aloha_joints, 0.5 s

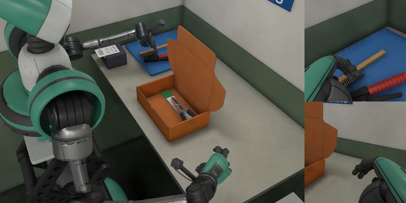R joints -10 19 44 110 87 -78 -27, 389 -377 141, 29 61 -74, 90 9 42, 66, tips 15 6 124, 24 87 126, 6 88 125, -10 40 66, -22 39 60. L joints 33 36 -26 89 4 -87 103, 591 374 82, 39 -8 -92, -20 -98 0, 51, tips 15 -14 124, 24 -79 126, 6 -80 125, -10 -40 66, -21 -39 59. Torso joints 329. Base. Camera -45 -823 957, 34 65 -68, 88 -47 -1
[0.576, 0.630, -0.451, 1.550, 0.062, -1.515, 1.804, 0.53, 0.015, -0.014, 0.124, 0.024, -0.079, 0.126, 0.006, -0.080, 0.125, -0.010, -0.040, 0.066, -0.021, -0.039, 0.059, -0.170, 0.333, 0.764, 1.926, 1.514, -1.367, -0.470, 0.69, 0.015, 0.006, 0.124, 0.024, 0.087, 0.126, 0.006, 0.088, 0.125, -0.010, 0.040, 0.066, -0.022, 0.039, 0.060, 0.329, 0.000, 0.000, 0.000]

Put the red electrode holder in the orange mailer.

[0.540, 0.610, -0.463, 1.502, 0.030, -1.446, 1.834, 0.53, 0.015, -0.013, 0.124, 0.024, -0.079, 0.126, 0.007, -0.080, 0.125, -0.010, -0.040, 0.066, -0.021, -0.039, 0.059, -0.170, 0.333, 0.764, 1.925, 1.514, -1.367, -0.470, 0.69, 0.015, 0.006, 0.124, 0.024, 0.087, 0.125, 0.006, 0.088, 0.125, -0.010, 0.040, 0.067, -0.021, 0.039, 0.059, 0.329, 0.000, 0.000, 0.000]
